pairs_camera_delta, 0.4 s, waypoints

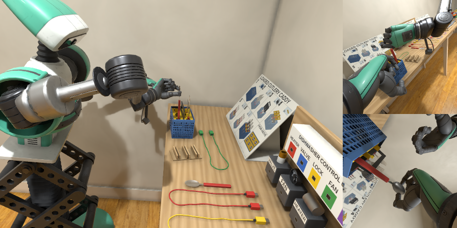R 44 -105 1032, 99 -12 8, -12 -45 88, 16, tips 17 25 107, 17 67 108, 6 45 63, -10 43 56, -22 42 51. L -102 -59 1135, 7 100 -4, -83 8 55, 19, tips 16 -23 107, 17 -71 108, 6 -43 74, -10 -41 66, -21 -40 59. Base. Camera 583, 7 -90 -43

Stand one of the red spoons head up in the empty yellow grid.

R: position x=-2 y=+38 z=+19 rotation rx=+0.2 ry=-0.2 rz=+0.4 grip=-15 thumb thumb_x=+0 thumb_y=+6 thumb_z=-2 index index_x=+1 index_y=-8 index_z=-3 middle middle_x=+0 middle_y=+0 middle_z=+0 ring ring_x=+0 ring_y=-1 ring_z=+0 little little_x=+0 little_y=+0 little_z=+0 | L: position x=+0 y=-1 z=-1 rotation rx=+0.3 ry=+0.3 rz=-0.6 grip=+1 thumb thumb_x=+0 thumb_y=+0 thumb_z=+0 index index_x=+0 index_y=+0 index_z=+0 middle middle_x=+0 middle_y=+0 middle_z=-1 ring ring_x=+0 ring_y=+0 ring_z=+0 little little_x=+0 little_y=+0 little_z=+0 | base forward=+0 left=+0 turn_left=+0.0
